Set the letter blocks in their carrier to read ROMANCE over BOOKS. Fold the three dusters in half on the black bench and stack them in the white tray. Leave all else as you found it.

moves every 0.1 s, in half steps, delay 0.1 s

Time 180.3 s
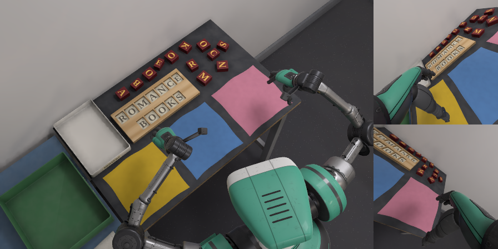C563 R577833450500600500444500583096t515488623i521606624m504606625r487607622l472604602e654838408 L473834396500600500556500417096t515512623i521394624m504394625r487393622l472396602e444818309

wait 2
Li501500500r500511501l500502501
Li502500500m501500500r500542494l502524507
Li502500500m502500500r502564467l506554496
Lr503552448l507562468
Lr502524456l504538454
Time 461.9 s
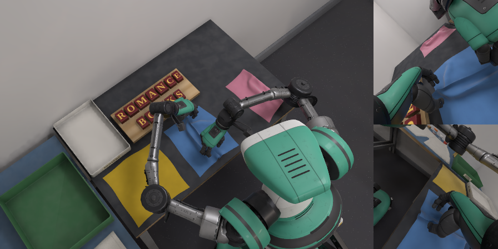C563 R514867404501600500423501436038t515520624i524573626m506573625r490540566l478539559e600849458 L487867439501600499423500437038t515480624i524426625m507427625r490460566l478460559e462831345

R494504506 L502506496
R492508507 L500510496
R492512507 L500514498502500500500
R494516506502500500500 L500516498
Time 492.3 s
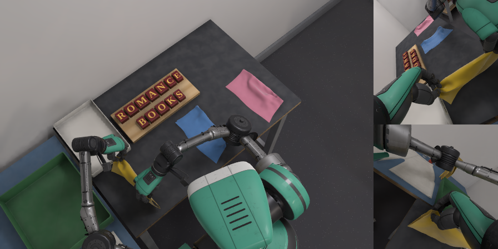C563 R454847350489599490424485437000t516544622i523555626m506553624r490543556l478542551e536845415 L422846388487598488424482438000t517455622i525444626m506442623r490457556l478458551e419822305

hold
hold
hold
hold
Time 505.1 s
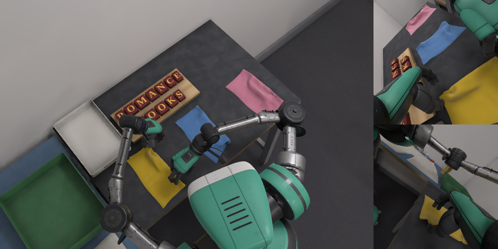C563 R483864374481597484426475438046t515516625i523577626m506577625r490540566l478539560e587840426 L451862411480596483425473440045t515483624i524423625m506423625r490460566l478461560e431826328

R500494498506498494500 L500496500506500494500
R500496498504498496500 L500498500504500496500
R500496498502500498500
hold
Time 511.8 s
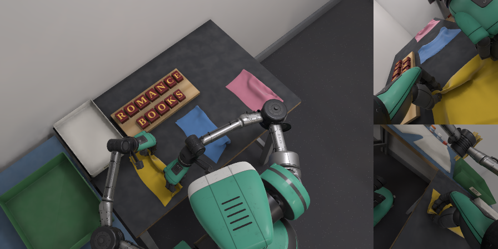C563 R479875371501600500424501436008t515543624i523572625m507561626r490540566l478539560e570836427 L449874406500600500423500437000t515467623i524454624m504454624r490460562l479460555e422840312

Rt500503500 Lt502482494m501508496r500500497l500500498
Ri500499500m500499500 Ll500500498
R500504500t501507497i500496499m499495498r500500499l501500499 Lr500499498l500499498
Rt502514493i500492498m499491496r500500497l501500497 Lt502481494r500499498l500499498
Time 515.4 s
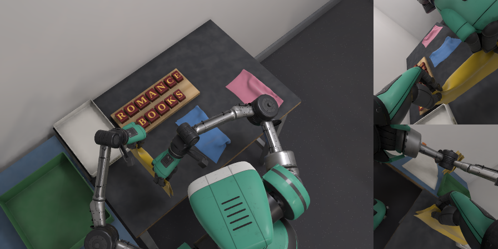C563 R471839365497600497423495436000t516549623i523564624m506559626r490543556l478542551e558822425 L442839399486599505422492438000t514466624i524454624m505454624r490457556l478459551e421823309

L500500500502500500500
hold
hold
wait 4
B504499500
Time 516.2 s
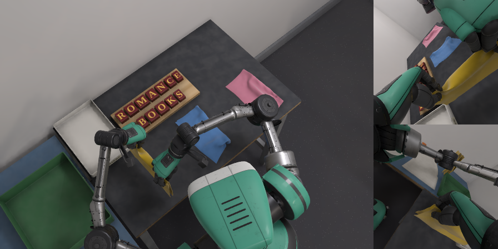C563 R471839365497600497423495436000t516549623i523564624m506559626r490543556l478542551e558822425 L442839399486599506422493437000t514466624i524454624m505454624r490457556l478459551e421824309

B510498500
B516497499
B521496498
B525495498
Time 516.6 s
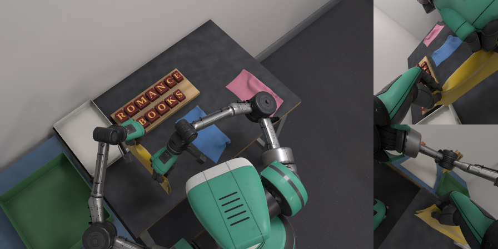C563 R469839369497600497423495436000t516549623i523564624m506559626r490543556l478542551e556822428 L439839404486599506422493438000t514466624i524454624m505454624r490457556l478459551e419824312

B529494498
B531494498
B532493498
L500500500 B532493498
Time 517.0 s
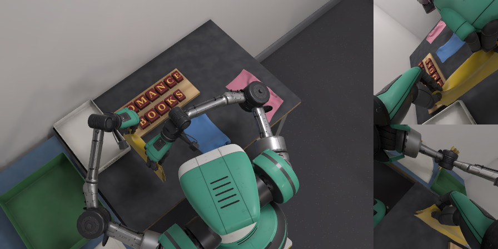C563 R463839381497600497423495437000t516549623i523564624m506559626r490543556l478542551e551822439 L434839416486599506422493438000t514466624i524454624m505454624r490457556l478459551e413824324

B531494498
B528495498
R500498498 B523495498
B518496498
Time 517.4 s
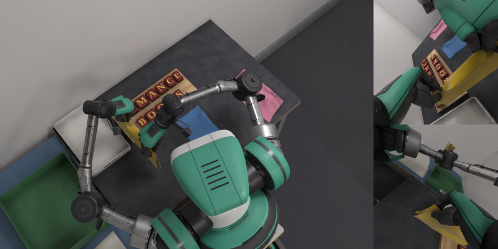C563 R458840394497600496422495437000t516549623i523564624m506559626r490543556l478542551e546822451 L428839428487599506421493439000t514466624i524454624m505454624r490457556l478459551e407824337

B513498499
hold
hold
hold
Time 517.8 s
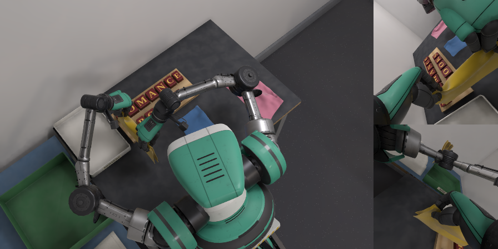C563 R455840398497600496422495437000t516549623i523564624m506559626r490543556l478542551e543822456 L426840433487599506421493439000t514466624i524454624m505454624r490457556l478459551e404824342

hold
hold
hold
hold
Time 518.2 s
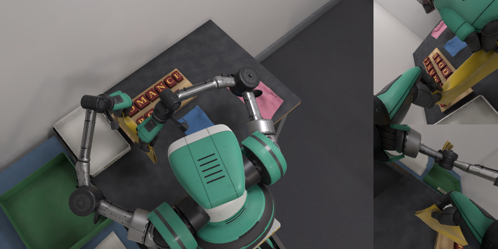C563 R456839398497600497422495437000t516549623i523564624m506559626r490543556l478542551e543822456 L427839432487599506421493439000t514466624i524454624m505454624r490457556l478459551e404824342

hold
hold
hold
hold
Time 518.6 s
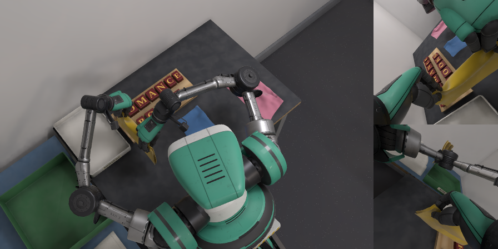C563 R456839398497600497422495437000t516549623i523564624m506559626r490543556l478542551e543822456 L427839432487599506421493439000t514466624i524454624m505454624r490457556l478459551e404824342

hold
hold
hold
hold
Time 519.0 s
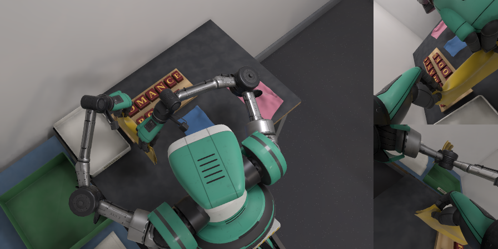C563 R456839398497600497422495437000t516549623i523564624m506559626r490543556l478542551e543822456 L427839432487599506421493439000t514466624i524454624m505454624r490457556l478459551e404824342

hold
hold
hold
hold
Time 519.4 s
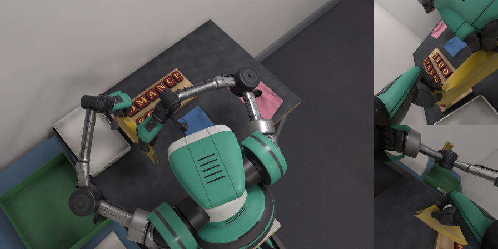C563 R456839398497600497422495437000t516549623i523564624m506559626r490543556l478542551e543822456 L427839432487599506421493439000t514466624i524454624m505454624r490457556l478459551e404824342

hold
hold
hold
R488500499 L488498499
R474500500498500502500 L474500500502500502500
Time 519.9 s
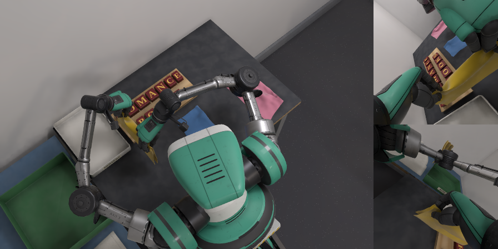C563 R456839398497600497422495437000t516549623i523564624m506559626r490543556l478542551e543822456 L427839432487599506421493439000t514466624i524454624m505454624r490457556l478459551e404824342

R458500501 L458500499502500504500
R448500502498500504500 L446500500502500504500
R442500500496500504500 L440500498504500506500
R438500500496500504500 L438500498504500506500
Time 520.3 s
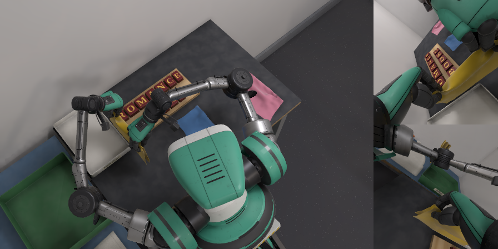C563 R446840398495600495423493437000t516550623i523564624m506559626r490543556l478542551e537822454 L417839432484598508421492439000t514466624i524454624m505454624r490457556l478459551e404824342

R436498501496500506500 L438500498502500506500
R438500502496500506500 L438500498502500506500
R438500502496500504500e458498479 L438500500504500506500
R438500502496500504500 L438500500504500506500
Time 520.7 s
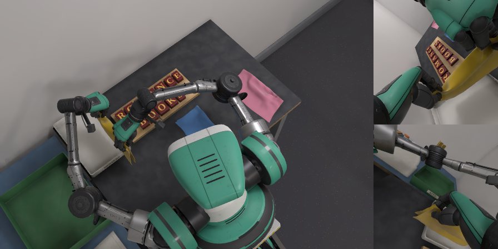C563 R432840398492599492423489437000t516550623i523564624m506559626r490543556l478542551e527824450 L403839432481598510422491439000t515466624i524454624m505454624r490457556l478459551e404824341

R438500500498500506500 L438500498502500506500
R438502500498500506500 L438500498502498506500
R438500502496500506500 L438498498504498506500
R438500502496500504500 L438498498505500508500e505484514
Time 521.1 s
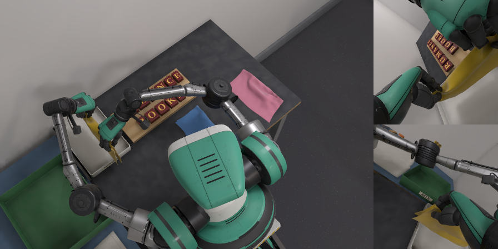C563 R418840398489599490424485437000t516550623i523564624m506559626r490543556l478542551e517824445 L389840432477597512422490438000t515466624i524454624m505454624r490457556l478459551e405823343

R438502500496500504500 L438500498e511482515
R440504498496500506500 L438502498502500506500
R446506498496500506500e465492464 L444506498502500506500
R454508499e474484468 L452506497500500506500
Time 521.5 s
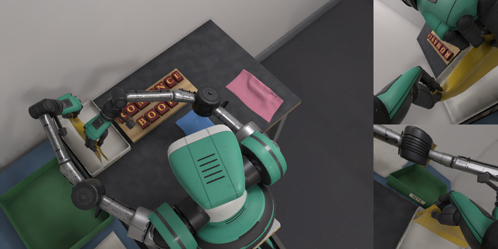C563 R404841398486598487425481437000t516550623i523564624m506559626r490543556l478542551e507824437 L375840432474595515423488438000t515466624i524454624m505454624r490457556l478459551e407820347

R464506499498502504500e480488475 L466504498500500506500
R476504498498502504500e487494483 L476504500
R484500499e493494488 L484502499
R492500499500500502500e495492492 L492500499
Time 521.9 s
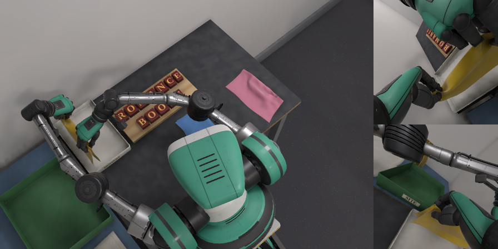C563 R397842398484598486425478438000t516550623i523564624m506559626r490543556l478542551e502822431 L367841432471595515423486438000t515466624i524454624m505454624r490457556l478459551e410818352

R496502498
hold
hold
hold
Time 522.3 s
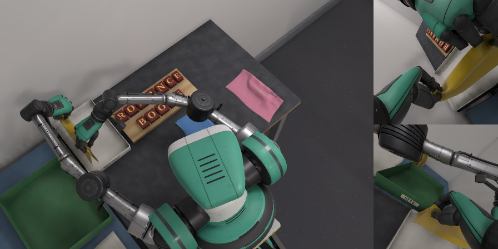C563 R396842398483598486425478438000t516550623i523564624m506559626r490543556l478542551e502821429 L367842432471595515423486438000t515466624i524454624m505454624r490457556l478459551e411817353

hold
hold
hold
R500504498 L500504498
R498510496498500502500e502500504 L498512496500500502500
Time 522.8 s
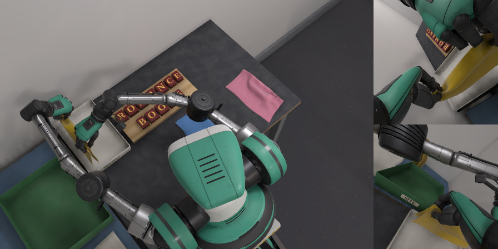C563 R396842398483598486425478438000t516550623i523564624m506559626r490543556l478542551e502821430 L367842432471595515423486438000t515466624i524454624m505454624r490457556l478459551e411817353

R496518494e502502504 L496518496498500502500
R496522494498500502500e500506504 L496522496498500502500
R496526494496500504500e505506508 L498526496498500504500
R498528498496500504500e509506511 L498528496
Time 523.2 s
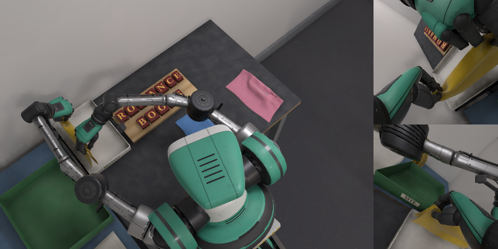C563 R395846397482597485425476438000t516550623i523564624m506559626r490543556l478542551e502822430 L366845431470594514423484438000t515466624i524454624m505454624r490457556l478459551e409819351

R502528502496500504500e511510515 L500528500498500502500
R504528504496500504500 L506528504496500504500
R509528507496500506500 L509528507496500504500
R513528509496500506500 L511526509496500504500
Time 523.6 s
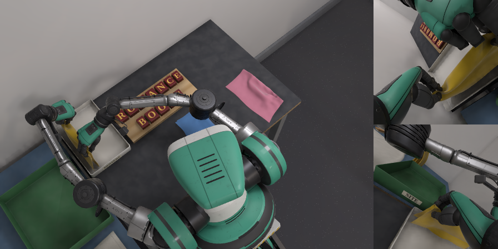C563 R395852397479596482426472438000t516550623i523564624m506559626r490543556l478542551e504824433 L366852431467594512424481438000t515466624i524454624m505454624r490457556l478459551e407823348

R515524511496502504500 L515524511
R515522513496500504500 L517522511498500502500
R517522515496500504500 L517520513498500504500
R517522515496500504500 L517520513498500504500
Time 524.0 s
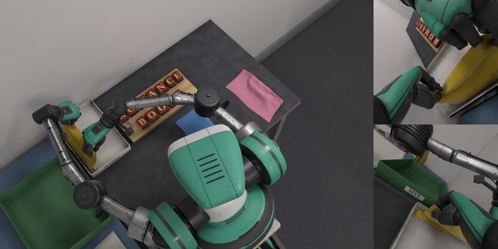C563 R398858400475595479427468439000t516550623i523564624m506559626r490543556l478542551e508829438 L369857433465593510424478439000t515466624i524454624m505454624r490457556l478459551e406826348

R517522515496500504500 L517520513498500502500
R517520515496500504500 L517520515498500502500
R519520515496500504500 L519518515496500502500
R521520515496500504500 L521518515496500502500
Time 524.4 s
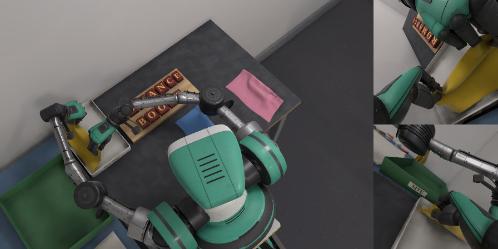C563 R401863403472593477429463440000t516550623i523564624m506559626r490543556l478542551e513834443 L372862436462592509425475439000t515466624i524454624m505454624r490457556l478459551e407828349

R519520517 L519518515498500502500
R519518517498500502500 L519516515498500502500
R517516515498500502500 L517514513
R515512513498500502500 L517512513500500502500
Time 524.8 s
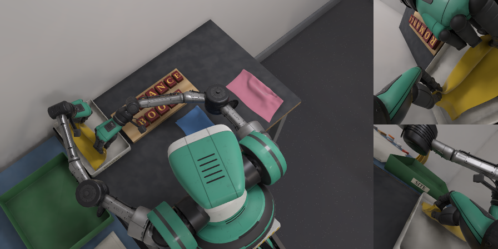C563 R406867406470592475429460441000t517550623i523564624m506559626r490543556l478542551e519838446 L376866439461592506425472440000t515466624i524454624m505454624r490457556l478459551e407830350

R513510509498500502500 L513508509500500502500
R508506505 L508506505
R506504504 L504504504
R504502502498500500500 L502502502
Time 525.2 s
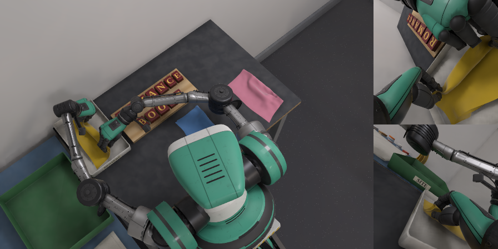C563 R408869408468591473430458442000t517550623i523564624m506559626r490543556l478542551e522841448 L379868441460591506425471440000t515466624i524454624m505454624r490457556l478459551e408831351

hold
hold
hold
Rt500512495i500496499m500491496 L502498500498500502500t502484494i497505497m501506496r500501501
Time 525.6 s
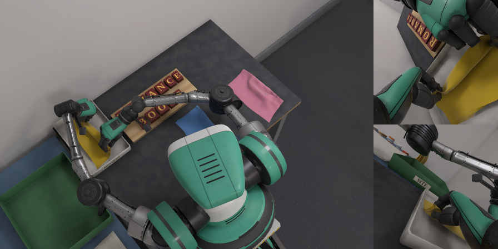C563 R409870408468591473430458442000t517550623i523564624m506559626r490543556l478542551e522842448 L379869442460591506425471440000t515466624i524454624m505454624r490457556l478459551e408831351

Rt499497499i501500500m500499498r500498503l501499503 Lt501494498i500494501m502494500r500502503l500500503
Rt499480501i501505501m500508499r500499505l501498507 L500498500500500500500t501506501i501481502m501481501r500503505l501502507
Rt498474501i500506501m500511500r500498506l500498505 Lt500511501i501478501m499479500r500502509l500501505
Rt498476501i500506501m500511501 Lt500513501m499481500
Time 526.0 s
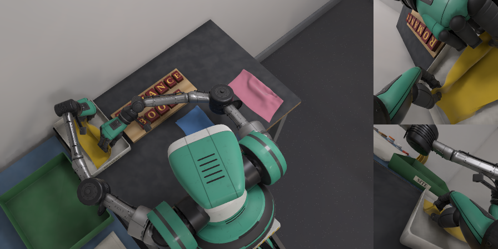C563 R409870408468591473430458442009t516540624i524566625m506563624r490541560l479540556e522842448 L379869442459591506426471440009t515467623i524443626m507443625r490459560l479460556e408831352

Rt499488500r500500502l500500502 Lt500507500i499490499m500491500l500500502
Rr500500502 Li500496500
Rr500500502
Rr500500502l500500501
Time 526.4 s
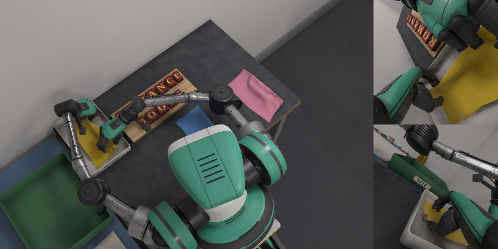C563 R409870408468591473430458442033t515523624i524570625m506571625r490541564l478540558e522842448 L379869442459591506426471440032t515477624i524429625m507429625r490460566l478460558e408831352

Rm500499500r500500502 Ll500501501
R502498502t500501500 L502498500
R506494506l501500501 L504494502
R513488509 L508488505e502488502
R519484513 L511484507l501500500
R519480513502500498500 L513480507
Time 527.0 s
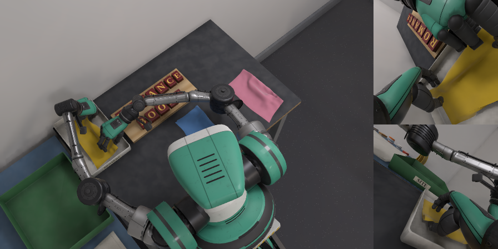C563 R410868409468591473430458442032t515523624i524571625m506570625r490541566l479539559e524841449 L380868442460591506426471440033t515477624i524429625m507429625r490460566l478461559e408830352

R513476509506500496500 L513478509502500498500
R508476505508500493500 L509478507504500496500
R506476504507500491500 L506476506504500496500
R504476502507498489500 L506474504506500494500
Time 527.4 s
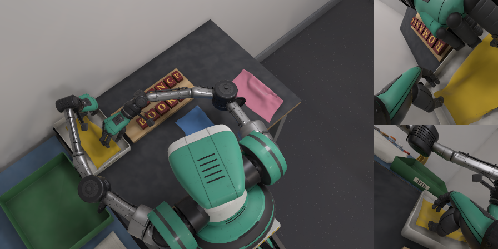C563 R413864412471592476429462441032t515524624i524571625m506570625r490541566l479539560e526838450 L382863444461592507425473440033t515477624i524429625m507429625r490460566l479461559e409828353

R502476500509498489500 L506474504506500494500
R500476498509500489500 L502478500506500494500
R498476494507500489500 L500478500506500494500
R498478496507500491500e485466489 L498480498506500494500
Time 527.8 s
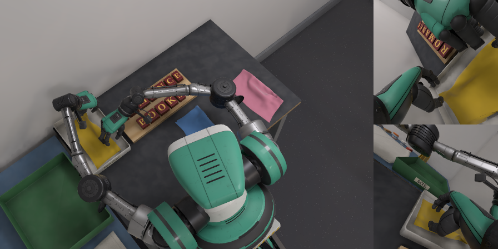C563 R414859413478596482426471439032t515524624i524571625m506570625r490541566l479539560e523831449 L383858445465593511424478439033t515477624i524429625m507429625r490460566l479461559e410827354

R498482496508500493500 L500482500506500494500
R498484498506500494500 L500484500504500494500
R500490498504500494500 L500490500502500496500
R500492498 L500492500502500498500
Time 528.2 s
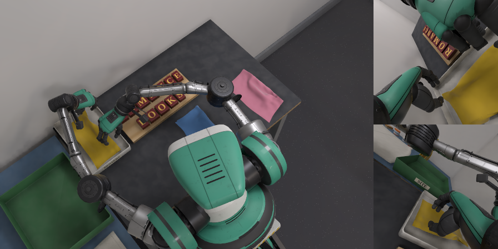C563 R413855412484598487425479438032t515524624i524571625m506570625r490541566l479539560e520825447 L383855445470594514423484438033t515477624i524429625m507429625r490460566l479461559e410826354

R500494498
R500494500502500500500 L502496498
hold
hold
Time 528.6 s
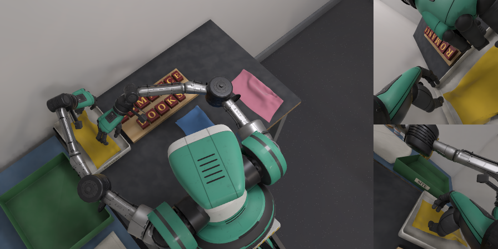C563 R413854412485598488424481437032t515524624i524571625m506570625r490541566l479539560e519824446 L383854445471594515423486438033t515477624i524429625m507429625r490460566l479461559e410826354

R500500498
hold
B498498500
B493491501
B486482502
